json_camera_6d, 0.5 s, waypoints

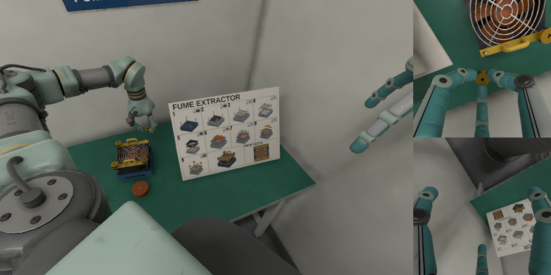R 307 -10 303, 0 69 72, -79 -45 43, 142, tips 0 -82 147, 71 41 147, -71 41 147. L -236 -39 749, 0 69 73, -92 28 -27, 19, tips 0 18 146, 15 -9 146, -14 -8 146. Base. Head 38 46. Camera 645, 0 -69 -72
{"right": {"position": [0.307, -0.010, 0.303], "rotation": [-0.618, 0.567, -0.545, -0.786, -0.447, 0.427], "gripper": 0.142, "thumb": [0.000, -0.082, 0.147], "index": [0.071, 0.041, 0.147], "middle": [-0.071, 0.041, 0.147]}, "left": {"position": [-0.236, -0.039, 0.749], "rotation": [0.393, 0.668, -0.631, -0.919, 0.283, -0.273], "gripper": 0.019, "thumb": [0.000, 0.018, 0.146], "index": [0.015, -0.009, 0.146], "middle": [-0.014, -0.008, 0.146]}, "base": [0.000, 0.000, 0.000], "head": [0.663, 0.804]}

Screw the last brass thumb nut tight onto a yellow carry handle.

{"right": {"position": [0.307, -0.011, 0.304], "rotation": [-0.618, 0.566, -0.546, -0.786, -0.447, 0.427], "gripper": 0.142, "thumb": [0.000, -0.082, 0.147], "index": [0.071, 0.041, 0.147], "middle": [-0.071, 0.041, 0.147]}, "left": {"position": [-0.246, -0.019, 0.724], "rotation": [0.675, 0.532, -0.511, -0.738, 0.483, -0.472], "gripper": 0.004, "thumb": [0.000, 0.011, 0.143], "index": [0.006, -0.004, 0.142], "middle": [-0.004, -0.002, 0.141]}, "base": [0.000, 0.000, 0.000], "head": [0.663, 0.804]}
